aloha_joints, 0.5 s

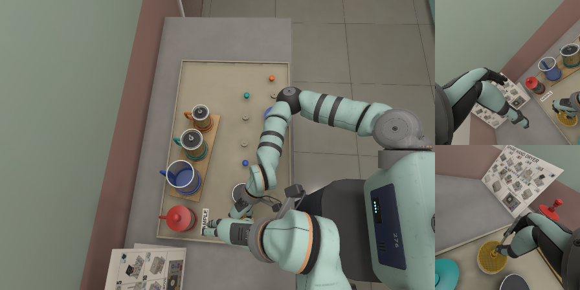R joints 60 42 -54 114 77 -74 77, 441 7 992, -18 32 -93, 87 49 0, 12, tips 13 22 105, 13 57 105, 5 36 58. L joints 136 50 -88 93 130 -99 102, 467 34 1310, 0 0 -100, -100 0 0, 81, tips 13 10 103, 18 -89 104, 3 -90 105. Torso joints 284. Base. Camera 462 37 1854, 8 -31 -95, -100 -7 -7
[2.380, 0.881, -1.538, 1.629, 2.265, -1.732, 1.782, 1.00, 0.013, 0.010, 0.103, 0.018, -0.089, 0.104, 0.003, -0.090, 0.105, 1.052, 0.732, -0.936, 1.997, 1.336, -1.296, 1.348, 0.15, 0.013, 0.022, 0.105, 0.013, 0.057, 0.105, 0.005, 0.036, 0.058, 0.284, 0.000, 0.000, 0.000]

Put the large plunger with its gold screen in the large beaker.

[2.381, 0.881, -1.537, 1.630, 2.265, -1.732, 1.783, 1.00, 0.013, 0.010, 0.103, 0.018, -0.089, 0.104, 0.003, -0.090, 0.105, 1.291, 0.716, -1.020, 2.041, 1.424, -1.577, 1.538, 0.09, 0.013, 0.027, 0.104, 0.013, 0.054, 0.105, 0.005, 0.037, 0.061, 0.284, 0.000, 0.000, 0.000]
